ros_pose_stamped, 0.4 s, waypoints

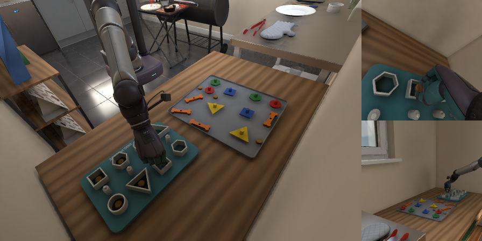R 698 -239 62, 0 1 -100, 98 -21 0, 9, tips 16 30 124, 15 63 126, 7 45 62, -10 43 56, -22 41 51. Base. Camera 1000 -356 564, -56 41 -72, 64 77 -7
pose: {position: {x: 0.6980, y: -0.2390, z: 0.0616}, orientation: {x: -0.778, y: -0.628, z: 0.000, w: 0.003}}
gripper: {position: 0.0089}
thumb: {thumb_x: 0.0162, thumb_y: 0.0298, thumb_z: 0.1243}
index: {index_x: 0.0154, index_y: 0.0626, index_z: 0.1261}
middle: {middle_x: 0.0068, middle_y: 0.0448, middle_z: 0.0622}
ring: {ring_x: -0.0101, ring_y: 0.0431, ring_z: 0.0556}
little: {little_x: -0.0218, little_y: 0.0415, little_z: 0.0507}
base: {forward: 0.0000, left: 0.0000, turn_left: 0.000}

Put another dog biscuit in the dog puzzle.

pose: {position: {x: 0.6980, y: -0.2392, z: 0.0627}, orientation: {x: -0.778, y: -0.628, z: 0.000, w: 0.003}}
gripper: {position: 0.0194}
thumb: {thumb_x: 0.0156, thumb_y: 0.0215, thumb_z: 0.1245}
index: {index_x: 0.0153, index_y: 0.0729, index_z: 0.1254}
middle: {middle_x: 0.0068, middle_y: 0.0448, middle_z: 0.0642}
ring: {ring_x: -0.0101, ring_y: 0.0421, ring_z: 0.0576}
little: {little_x: -0.0218, little_y: 0.0405, little_z: 0.0517}
base: {forward: -0.0001, left: -0.0001, turn_left: 0.000}
